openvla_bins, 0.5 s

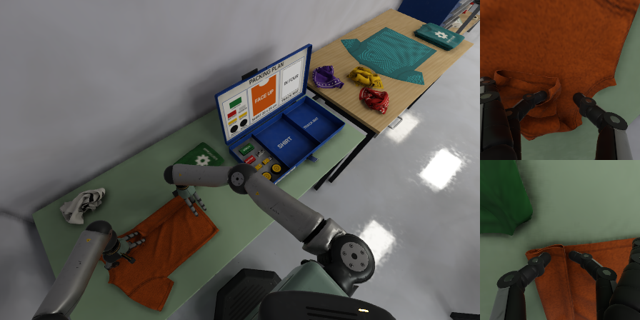R -255 186 1081, -2 53 85, 65 65 -39, 27, tips 0 -23 145, 23 103 129, 0 21 147, -23 102 130. L -505 417 927, -16 61 78, -50 63 -59, 40, tips 0 30 145, 23 -98 133, 0 -28 146, -23 -102 129. Base. Camera 1053, 3 -52 -85

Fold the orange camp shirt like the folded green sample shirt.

138 138 122 128 128 128 55 128 128 128 128 128 128 128 128 128 128 128 128 128 121 114 128 128 128 105 128 133 128 128 128 128 128 124 128 128 128 128 128 128 128
